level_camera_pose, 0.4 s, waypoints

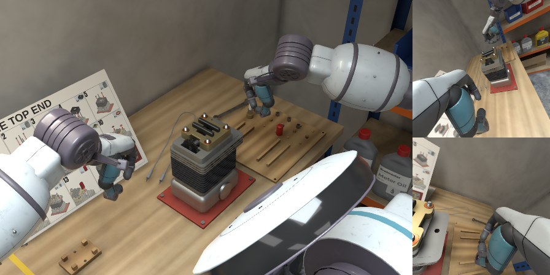R 129 776 1034, 1 100 1, -36 0 93, 1, tips 24 42 133, 27 71 135, 9 55 81. L -194 739 718, -1 100 0, -27 0 -96, 12, tips 24 -35 134, 26 -81 136, 9 -54 93. Base. Camera 1786, -1 65 76, 100 1 0
R532694508501600501464500593001t500500500i500500500m500500500 L452685429499600500473500404012t500500500i500500500m500500500 B500500500

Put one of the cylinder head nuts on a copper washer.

R502678489500600500460500592000t501503499i501497499 L451685429499600500473500404012t500501500
